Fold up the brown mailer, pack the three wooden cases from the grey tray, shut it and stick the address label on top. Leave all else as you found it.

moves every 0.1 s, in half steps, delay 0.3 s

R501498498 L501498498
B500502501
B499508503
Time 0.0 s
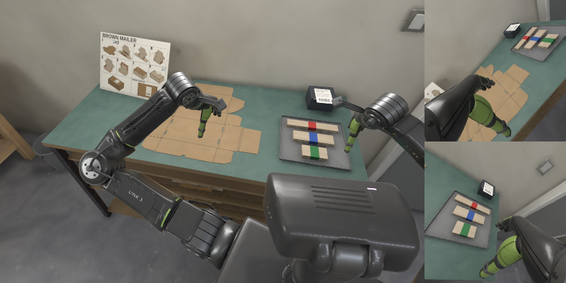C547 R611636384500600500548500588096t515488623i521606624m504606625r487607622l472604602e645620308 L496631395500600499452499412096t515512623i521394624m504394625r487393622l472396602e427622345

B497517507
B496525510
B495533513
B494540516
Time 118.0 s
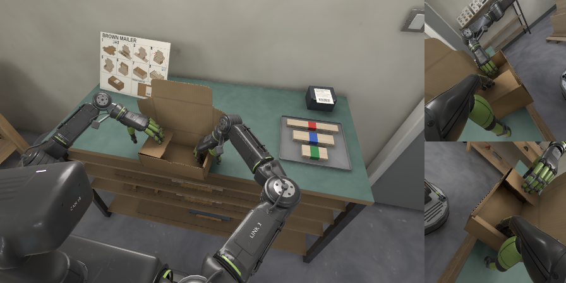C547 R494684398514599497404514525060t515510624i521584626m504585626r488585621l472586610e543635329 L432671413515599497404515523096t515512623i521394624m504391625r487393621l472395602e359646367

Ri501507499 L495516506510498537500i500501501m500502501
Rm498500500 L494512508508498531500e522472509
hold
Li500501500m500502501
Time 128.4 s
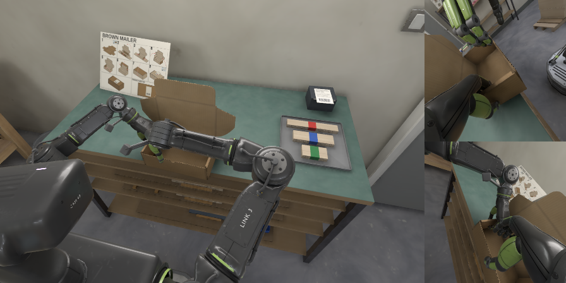C547 R449654386496600508454491588060t515510624i521585625m504585625r488585621l472586610e534609331 L434680416501600500404501528003t513456622i521438624m504437622r488437621l472434609e365646369

R502498496
R505500496
hold
Lt501474486r500507497
hold
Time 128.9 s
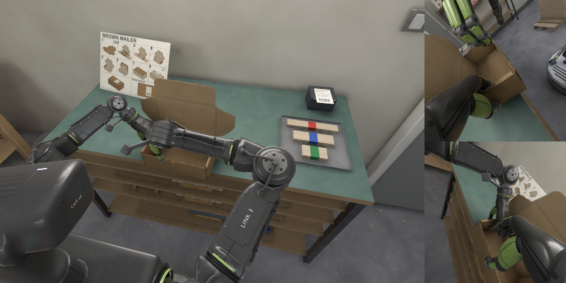C547 R449654385496600508453491588060t515510624i521585625m504585625r488585621l472586610e534609331 L434680416501600500404501527003t513456622i521438624m504437622r488437621l472434609e365646369

hold
R470504523496504498500
R442512546493506496500
R433524551491508495500e412502547
R442532546489512494500e417504538
R466534525
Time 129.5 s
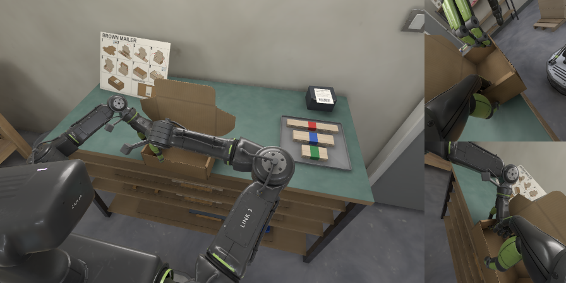C547 R445655389497600506455493589060t515510624i521585625m504585625r488585621l472586610e527610336 L434680416501600500404501528003t513456622i521438624m504437622r487437620l472434609e365646369

R490534506
R504544500r500506501 Lm500509496
R510544503497500501500r499508501l500502499
R512544502r498509501
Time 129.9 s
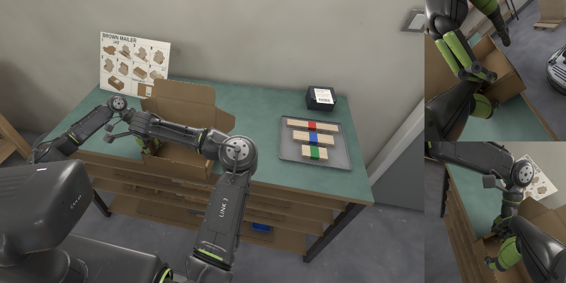C547 R435660396500600501460499592060t515510624i521585625m504585625r488580621l472586610e515610341 L434680416501600500404501528003t513455621i521438624m504437622r487436620l472434609e365646369

R514550498r497509500l499504499
R515550501r497509500l499504499
R514550503i499498501l499504499
Rm500502501r496507500
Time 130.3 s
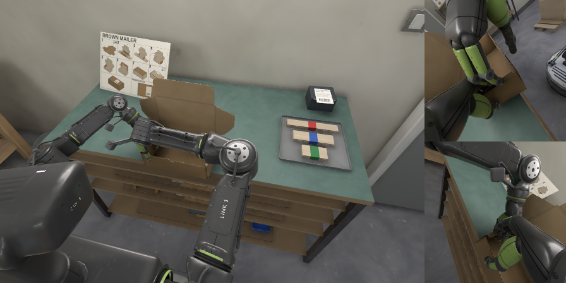C547 R434665396499600505460495591059t515510624i521585625m504583625r489581622l473584610e516613341 L434680416500600499404501527003t513456622i521438624m504437622r487437620l472434609e366646369

Ri499497501r496508499
Ri499496501l500504499
Rm501502500r496507499 L502508496504504500500
Ri499495501 Li500516494m501510495r501507497
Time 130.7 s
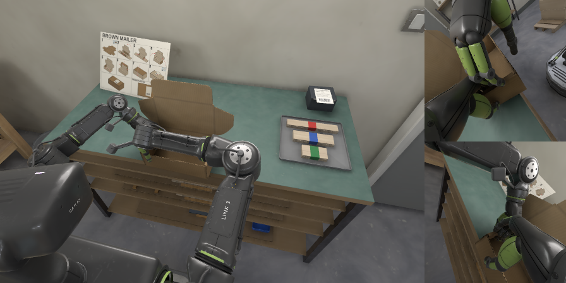C547 R434666395497600508459492591060t515510624i521586625m504584625r489584622l472586609e518614341 L434680416500600498404501526003t513456622i521438624m504437622r487437620l472434609e366646369

R515544506
R513530505i499494502r496508500
R511514506
R507500508i499493501m501502501r496507500
R505486507m501502501e488486501
